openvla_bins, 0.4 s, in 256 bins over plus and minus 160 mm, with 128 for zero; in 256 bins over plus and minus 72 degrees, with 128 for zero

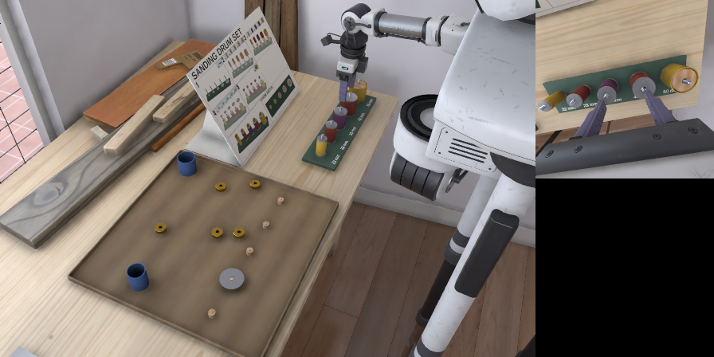R 232 -259 1450, -1 71 70, 41 -64 65, 67. Base. Camera 952, 1 -71 -70

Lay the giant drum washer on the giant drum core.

88 174 67 128 128 128 159 128 128 128
